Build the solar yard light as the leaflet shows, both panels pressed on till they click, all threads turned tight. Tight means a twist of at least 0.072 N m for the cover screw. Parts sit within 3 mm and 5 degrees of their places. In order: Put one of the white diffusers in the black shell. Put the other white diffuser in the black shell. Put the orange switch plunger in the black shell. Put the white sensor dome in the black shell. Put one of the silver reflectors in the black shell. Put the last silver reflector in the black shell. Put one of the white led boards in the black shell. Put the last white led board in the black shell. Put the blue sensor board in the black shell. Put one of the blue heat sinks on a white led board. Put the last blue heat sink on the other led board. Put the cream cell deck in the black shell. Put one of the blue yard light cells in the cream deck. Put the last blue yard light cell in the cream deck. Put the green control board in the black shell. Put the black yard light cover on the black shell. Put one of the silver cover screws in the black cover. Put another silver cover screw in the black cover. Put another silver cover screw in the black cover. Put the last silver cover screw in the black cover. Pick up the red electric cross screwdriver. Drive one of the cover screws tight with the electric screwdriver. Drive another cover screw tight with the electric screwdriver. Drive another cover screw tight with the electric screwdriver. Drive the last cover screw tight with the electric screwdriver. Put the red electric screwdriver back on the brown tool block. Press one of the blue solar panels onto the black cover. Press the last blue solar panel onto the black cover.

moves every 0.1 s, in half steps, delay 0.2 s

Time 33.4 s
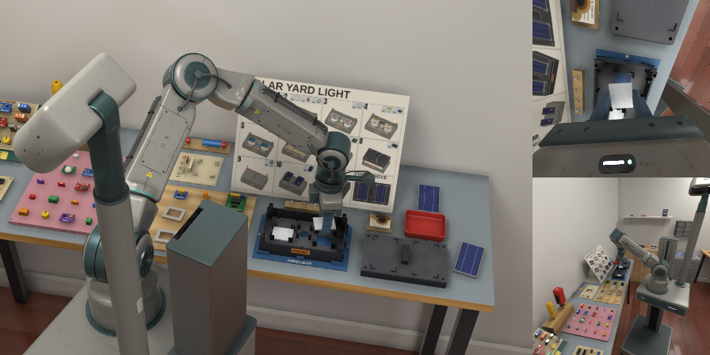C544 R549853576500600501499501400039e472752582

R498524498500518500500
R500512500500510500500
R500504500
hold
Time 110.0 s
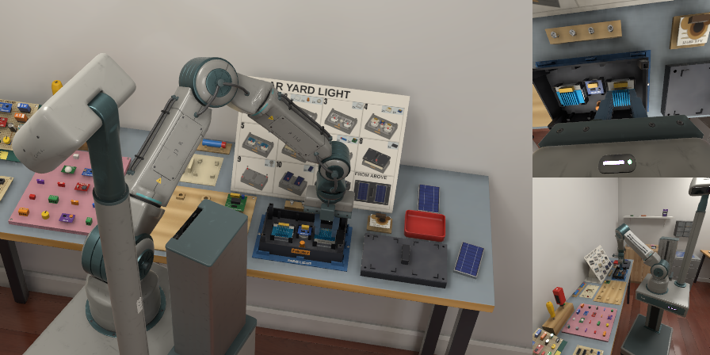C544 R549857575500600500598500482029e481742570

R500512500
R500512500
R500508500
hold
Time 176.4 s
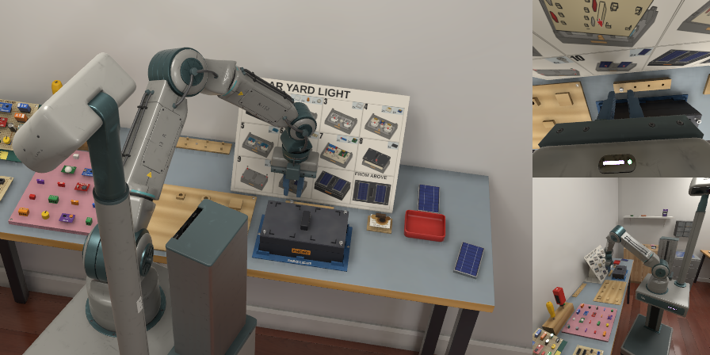C544 R530856606500600500598500482021e465744579

R500502500
hold
hold
R500506500500498500500
R500514498
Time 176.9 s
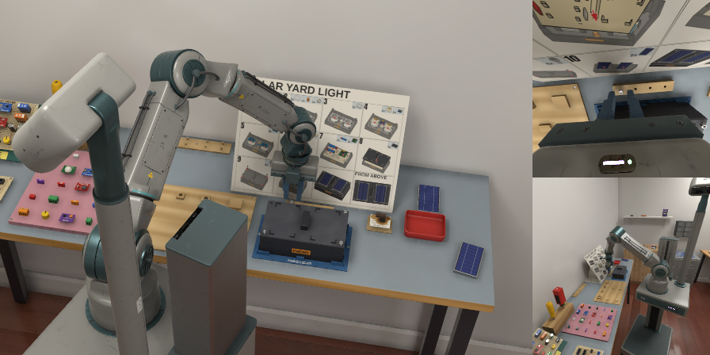C544 R530857606500600500598500482021e466744579

R500518498
R498518500e496514510
R498514500e496512510
R498510500e498508506
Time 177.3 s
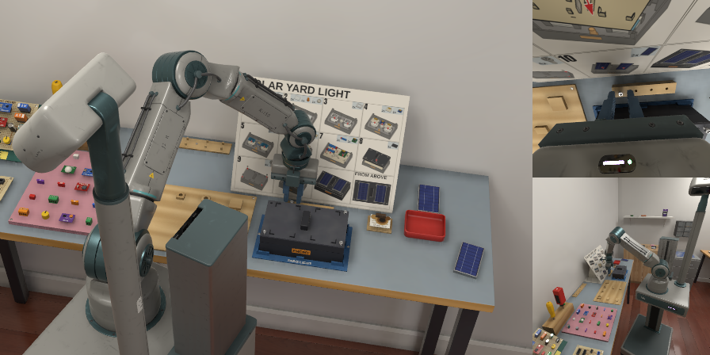C544 R530860606500600500599500483021e466746580

Re502502500
R500502500
hold
R500500500498500500479
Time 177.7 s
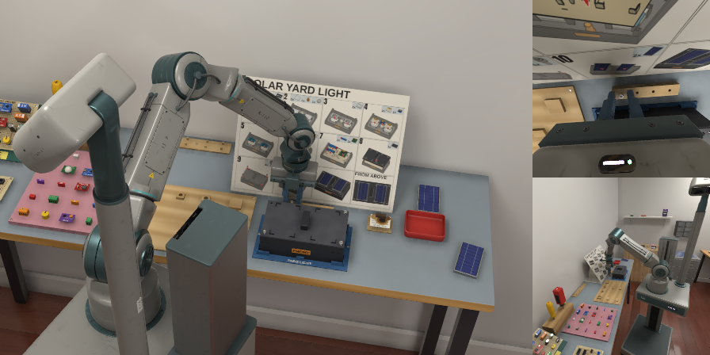C544 R530862606500600500599500483021e466747581

hold
hold
hold
R500496500
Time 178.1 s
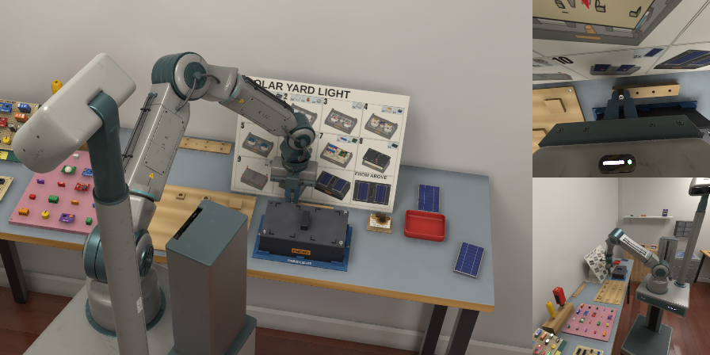C544 R530862606500600499599500483008e466747581

R500482500
R500462500
R500432498
R494414494
R473424475
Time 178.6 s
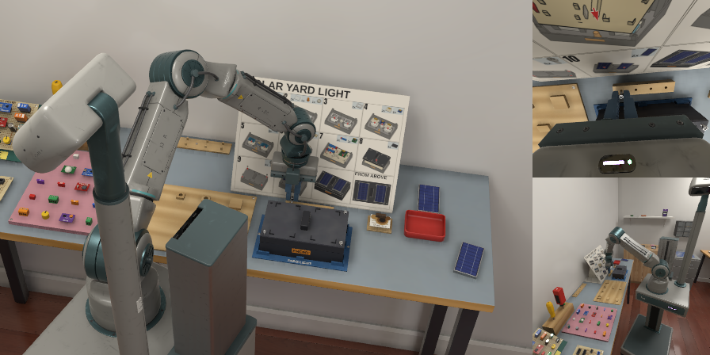C544 R530854606500600500599500483008e464743579

R448450456500500500500
R440476450
R448494454
R467508469
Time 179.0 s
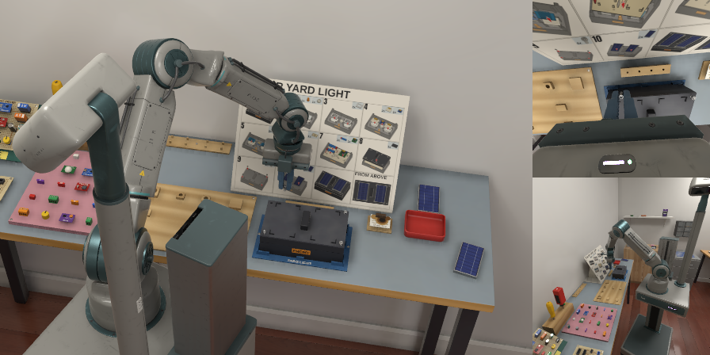C544 R521842599500600500599500483008e456731571

R483514485
hold
R500504498
R500500500
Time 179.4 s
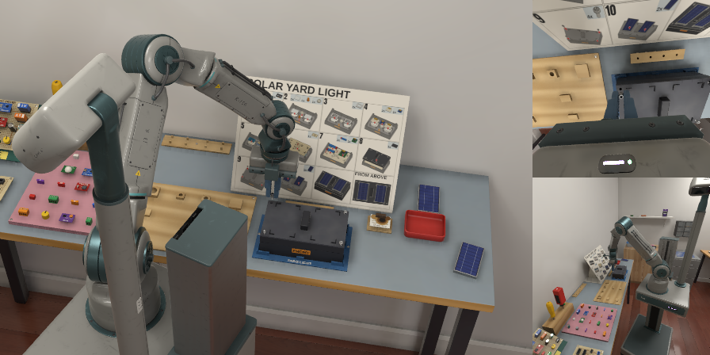C544 R516844594500600500599500483008e454729569

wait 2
R500504502
R498508502
R498510502
R498510500
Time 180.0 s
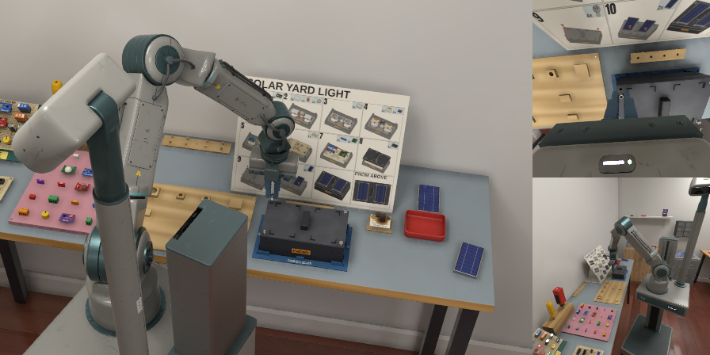C544 R516845595500600500599500483008e454729569

R500510500
R500512500
R500512500
R500512500
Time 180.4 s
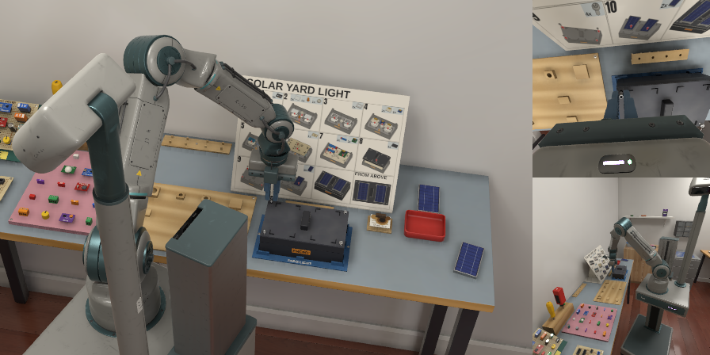C544 R516847595500600500599500483008e455730570

R500510500
R500508500
hold
R500502500
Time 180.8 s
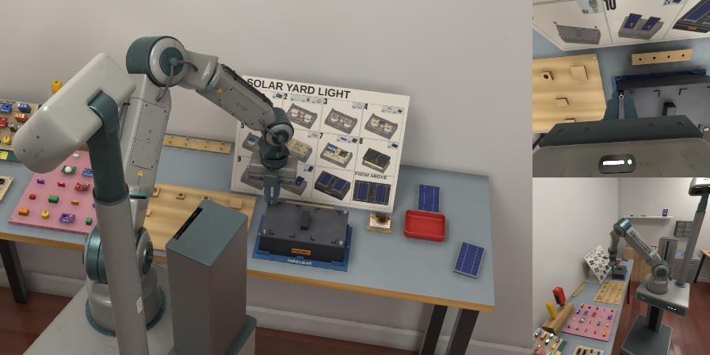C544 R516850595500600500599500483008e456731571

hold
hold
R500500500500500500510
hold
hold
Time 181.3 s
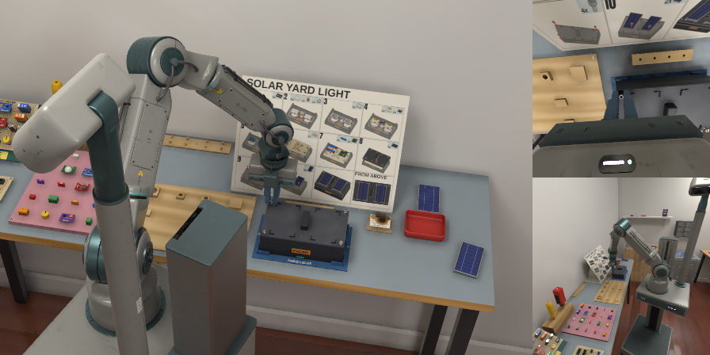C544 R516850595500600500599500483015e456731571

hold
R498492502
R496476502e484490495
R480460511500506500500
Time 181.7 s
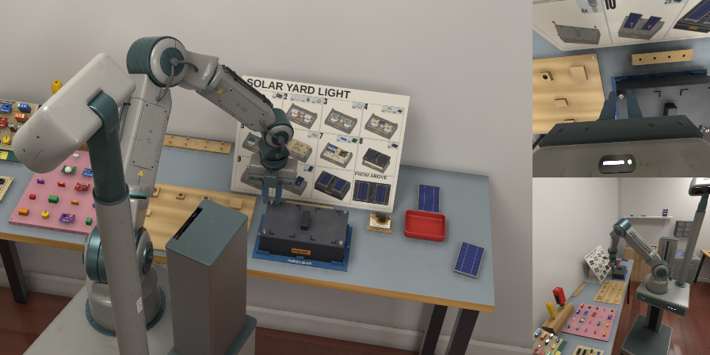C544 R516849595500600500599500483018e456731571

R455450526500516500500
R431450540500526500540
R418456551500532500540
R412462553500534500537
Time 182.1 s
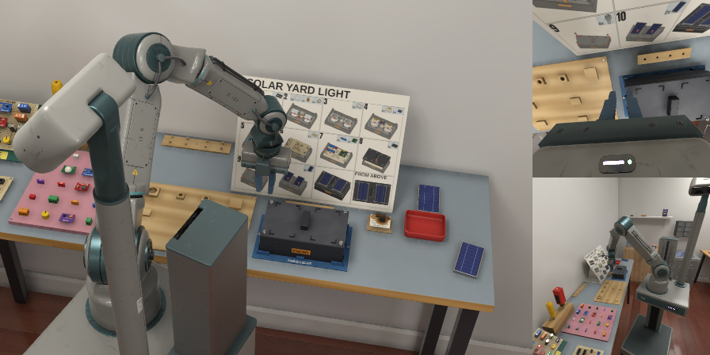C544 R506839601500600500595500470044e446727568

R410464555500534500500e422494493
R410462553500534500500e424498493
R410462555500536500500
R410462553500536500500
